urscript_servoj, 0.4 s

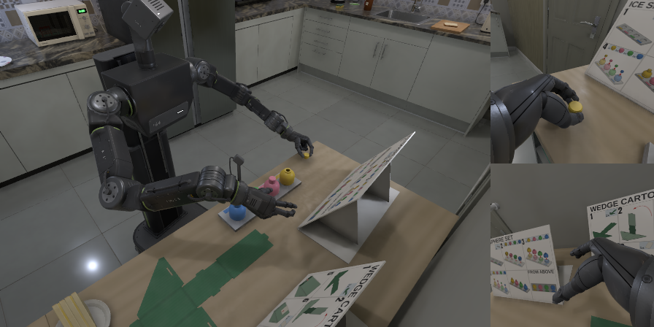R joints 58 30 -40 80 60 -49 63, 697 -99 222, 19 82 -53, 97 -23 0, 77, tips 13 -6 105, 20 82 107, 5 85 105, -8 34 55, -18 33 50. L joints 5 53 -18 109 7 -46 118, 567 344 38, 66 -44 -61, -56 -83 0, 20, tips 13 -22 104, 20 -54 105, 6 -55 105, -9 -34 53, -18 -33 48. Torso joints 712. Base. Camera 938 -578 796, -46 61 -65, 79 61 0
servoj([1.0159, 0.5221, -0.6956, 1.4026, 1.0507, -0.8520, 1.1083]) # right
rq_move(11) # right
set_thumb([0.013, -0.006, 0.105]) # right
set_index([0.020, 0.082, 0.107]) # right
set_middle([0.005, 0.085, 0.105]) # right
set_ring([-0.008, 0.034, 0.055]) # right
set_little([-0.018, 0.033, 0.050]) # right
servoj([0.0941, 0.9269, -0.3171, 1.8955, 0.1266, -0.8057, 2.0599]) # left
rq_move(191) # left
set_thumb([0.013, -0.022, 0.104]) # left
set_index([0.020, -0.054, 0.105]) # left
set_middle([0.006, -0.055, 0.105]) # left
set_ring([-0.009, -0.034, 0.053]) # left
set_little([-0.018, -0.033, 0.048]) # left
set_torso([0.712])
set_base([0.000, 0.000, 0.0000])

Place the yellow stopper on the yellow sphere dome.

rq_move(9) # right
set_index([0.020, 0.085, 0.106]) # right
servoj([0.2951, 0.9472, -0.4376, 2.0194, 0.3501, -0.8804, 1.8764]) # left
rq_move(238) # left
set_thumb([0.013, -0.035, 0.101]) # left
set_index([0.019, -0.047, 0.104]) # left
set_middle([0.005, -0.048, 0.103]) # left
set_ring([-0.009, -0.034, 0.051]) # left
set_little([-0.017, -0.033, 0.047]) # left
set_base([0.000, 0.000, 0.0002])
